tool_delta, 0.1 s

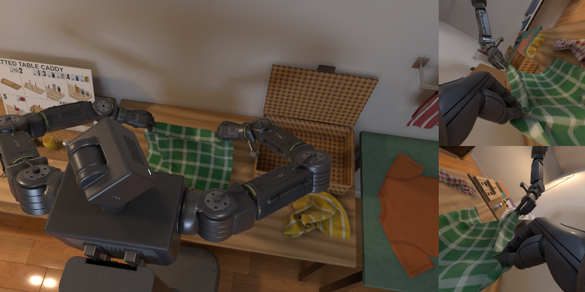R 14 1202 648, -28 91 32, -95 -31 5, 0, tips 13 32 105, 17 42 106, 7 41 106, -10 38 102, -23 40 92. L -254 1201 687, 37 90 22, -92 31 23, 0, tips 10 -32 105, 17 -40 105, 2 -41 106, -11 -38 102, -24 -40 92. Base. Camera 1420, 1 89 45, 100 -1 0

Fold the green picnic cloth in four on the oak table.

R485493521503496499500t503529485i499485493m497492496r500500500l500500500 L485508521498496501500t507472487i499514494m502508496r500499500l500499500
